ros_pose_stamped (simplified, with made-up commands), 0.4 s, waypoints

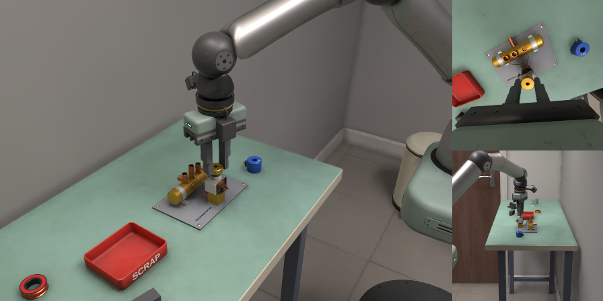R 449 460 93, 0 0 -100, -35 -94 0, 27. Camera 38 1046 560, 47 -71 -52, -83 -55 0
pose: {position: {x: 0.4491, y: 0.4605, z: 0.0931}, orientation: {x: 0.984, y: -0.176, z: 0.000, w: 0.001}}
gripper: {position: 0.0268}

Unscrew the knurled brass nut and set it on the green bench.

pose: {position: {x: 0.4494, y: 0.4605, z: 0.0957}, orientation: {x: 0.972, y: 0.236, z: 0.001, w: 0.002}}
gripper: {position: 0.0000}
